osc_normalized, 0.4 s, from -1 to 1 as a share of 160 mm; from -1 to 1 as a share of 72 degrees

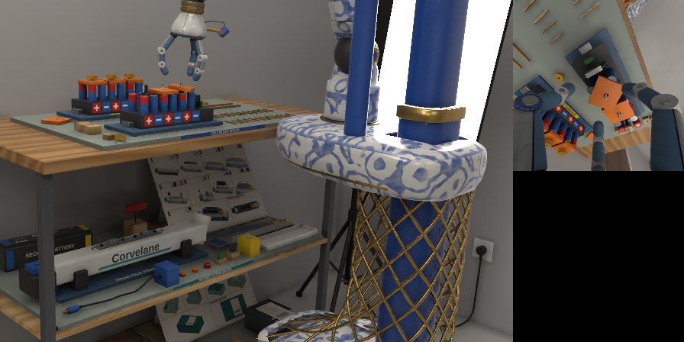R 386 290 1009, 7 8 -99, -49 87 3, 78, tips 0 -47 146, 41 23 146, -41 23 146. Base. Camera -918 1400 1186, 66 -71 -24, -72 -69 5

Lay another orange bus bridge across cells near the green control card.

[0.010, -0.032, -0.011, 0.005, -0.024, 0.089, -0.11, 0.000, 0.000, 0.000, 0.000, 0.000, 0.000, 0.000, 0.000, 0.000, 0.000, 0.000, 0.000]
